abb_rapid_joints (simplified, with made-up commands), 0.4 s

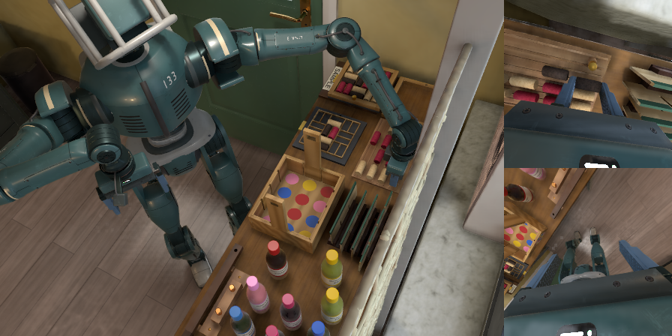R joints 115 39 -86 119 -63 97 -97, 333 -115 352, 0 0 -100, 0 -100 0, 110. L joints 89 72 -118 71 99 -63 33, 424 557 46, -2 1 -100, 59 -81 -2, 44. Torso joints 489. Base. Camera 968 6 1221, -55 13 -82, 42 90 -13
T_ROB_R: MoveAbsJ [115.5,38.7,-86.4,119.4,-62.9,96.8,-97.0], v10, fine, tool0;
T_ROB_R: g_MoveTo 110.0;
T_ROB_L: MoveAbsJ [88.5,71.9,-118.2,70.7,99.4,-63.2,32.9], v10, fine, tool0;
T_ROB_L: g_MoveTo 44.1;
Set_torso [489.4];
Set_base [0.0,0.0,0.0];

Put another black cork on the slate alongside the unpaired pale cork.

T_ROB_L: MoveAbsJ [92.0,78.1,-116.7,78.4,95.3,-67.6,24.8], v100, fine, tool0;
T_ROB_L: g_MoveTo 37.8;
Set_base [-0.1,0.1,0.0];
